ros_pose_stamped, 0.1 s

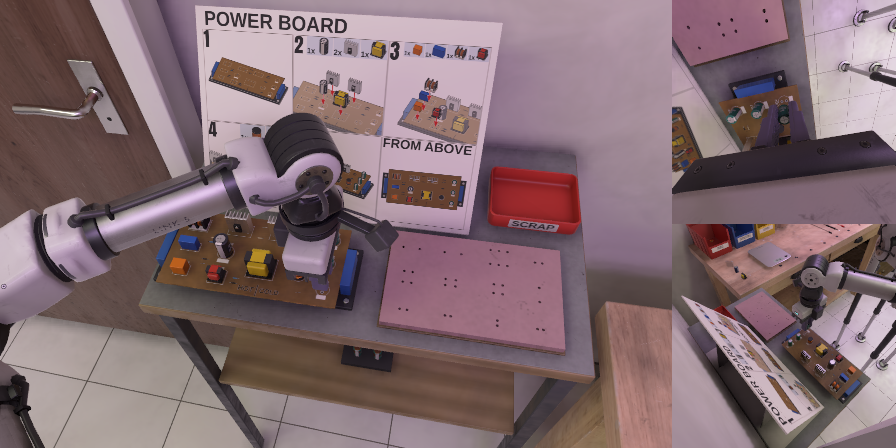R 664 129 75, 0 0 -100, -95 -31 0, 15. Camera 376 -95 675, 49 33 -80, 49 -87 -6
pose: {position: {x: 0.6638, y: 0.1295, z: 0.0751}, orientation: {x: 0.810, y: -0.587, z: 0.001, w: 0.000}}
gripper: {position: 0.0146}

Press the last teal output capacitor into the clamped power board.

pose: {position: {x: 0.6637, y: 0.1304, z: 0.0723}, orientation: {x: 0.810, y: -0.587, z: 0.001, w: -0.001}}
gripper: {position: 0.0076}
